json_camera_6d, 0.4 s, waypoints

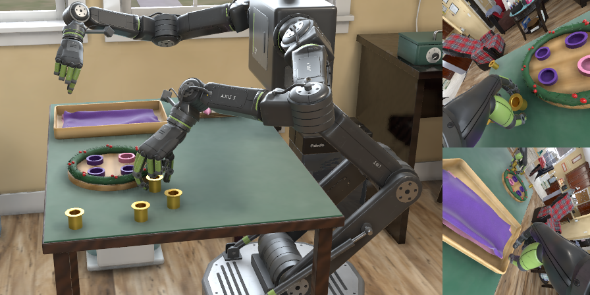R -441 -174 2069, -25 92 31, 21 36 -91, 5, tips 15 32 124, 16 61 125, 6 44 74, -10 40 66, -22 39 60. L -154 77 1658, -1 93 37, 81 -21 55, 46, tips 15 -17 124, 24 -77 125, 6 -77 125, -10 -40 66, -22 -39 60. Base. Camera 720, 1 -93 -38
{"right": {"position": [-0.441, -0.174, 2.069], "rotation": [0.945, 0.158, 0.287, 0.214, 0.364, -0.906], "gripper": 0.005, "thumb": [0.015, 0.032, 0.124], "index": [0.016, 0.061, 0.125], "middle": [0.006, 0.044, 0.074], "ring": [-0.010, 0.040, 0.066], "little": [-0.022, 0.039, 0.060]}, "left": {"position": [-0.154, 0.077, 1.658], "rotation": [-0.584, -0.308, 0.751, 0.812, -0.209, 0.546], "gripper": 0.046, "thumb": [0.015, -0.017, 0.124], "index": [0.024, -0.077, 0.125], "middle": [0.006, -0.077, 0.125], "ring": [-0.010, -0.040, 0.066], "little": [-0.022, -0.039, 0.060]}, "base": [0.000, 0.000, 0.000]}

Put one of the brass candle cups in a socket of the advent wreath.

{"right": {"position": [-0.442, -0.174, 2.069], "rotation": [0.945, 0.159, 0.287, 0.214, 0.364, -0.907], "gripper": 0.005, "thumb": [0.015, 0.033, 0.124], "index": [0.015, 0.061, 0.125], "middle": [0.006, 0.044, 0.074], "ring": [-0.010, 0.040, 0.066], "little": [-0.021, 0.039, 0.060]}, "left": {"position": [-0.155, 0.076, 1.658], "rotation": [-0.585, -0.309, 0.750, 0.811, -0.206, 0.547], "gripper": 0.021, "thumb": [0.015, -0.029, 0.124], "index": [0.024, -0.067, 0.125], "middle": [0.006, -0.066, 0.125], "ring": [-0.010, -0.040, 0.066], "little": [-0.021, -0.039, 0.060]}, "base": [0.000, 0.000, 0.000]}
